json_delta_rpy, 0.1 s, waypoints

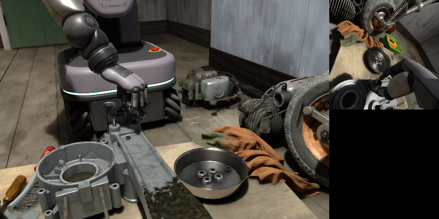R 539 -54 215, 0 1 -100, 70 71 1, 10, tips 14 23 105, 13 54 106, 5 37 55, -8 36 49. Camera 1096 -178 465, -87 30 -39, 34 94 -4

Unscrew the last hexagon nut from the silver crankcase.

{"arm": {"position": {"x": -0.9, "y": -2.5, "z": -0.1}, "rotation": {"roll": -0.6, "pitch": 0.2, "yaw": -49.5}, "grip": 0.11, "thumb": {"thumb_x": -0.9, "thumb_y": 0.7, "thumb_z": 0.0}, "index": {"index_x": -0.1, "index_y": 0.7, "index_z": 0.0}, "middle": {"middle_x": 0.0, "middle_y": -2.0, "middle_z": 3.0}, "ring": {"ring_x": 0.0, "ring_y": -1.0, "ring_z": 4.0}}}
